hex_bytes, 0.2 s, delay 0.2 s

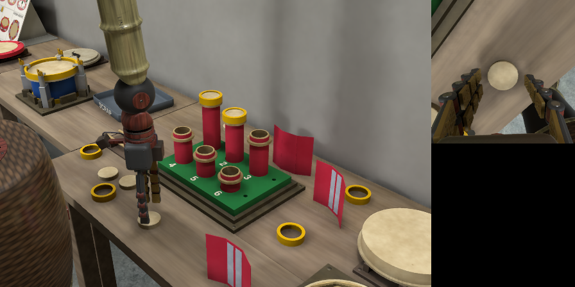R -171 682 918, 0 100 0, -5 0 -100, 67. Base. Camera 732, -1 50 87, 100 2 0

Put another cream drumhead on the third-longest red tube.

80280287E8008008007EE800800800
